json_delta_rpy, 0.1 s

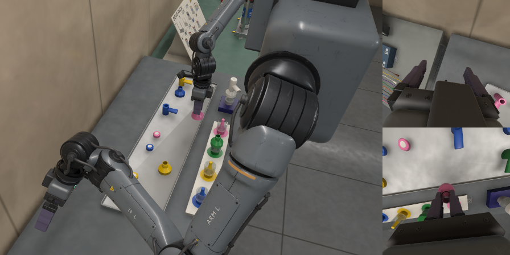R 263 -345 120, 0 0 -100, -2 -100 0, 19. L 502 298 221, 33 35 -88, 16 -94 -31, 94. Base. Camera 100 701 1010, 12 -72 -68, -96 -25 9

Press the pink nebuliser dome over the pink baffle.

{"right": {"position": {"x": -19.9, "y": -2.9, "z": 3.5}, "grip": 0.00}}
